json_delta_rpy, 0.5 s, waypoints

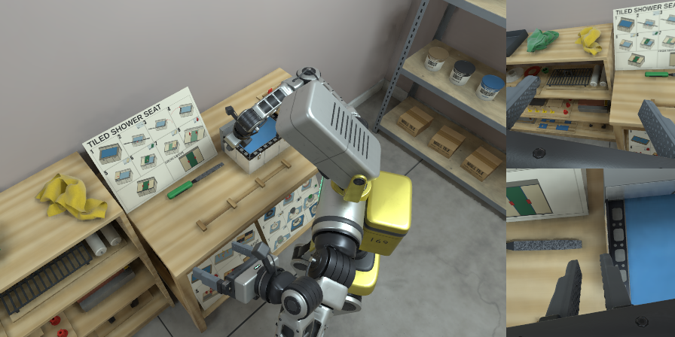R 451 -248 131, 37 -17 -91, -42 -91 0, 22. L 297 304 430, 89 -28 -37, -42 -81 -41, 110. Base. Camera 143 596 1196, 15 -57 -80, -96 -26 0

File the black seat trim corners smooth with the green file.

{"right": {"position": {"x": 44.0, "y": 41.8, "z": 3.8}, "rotation": {"roll": 0.0, "pitch": -1.1, "yaw": 25.7}, "grip": 0.31}}
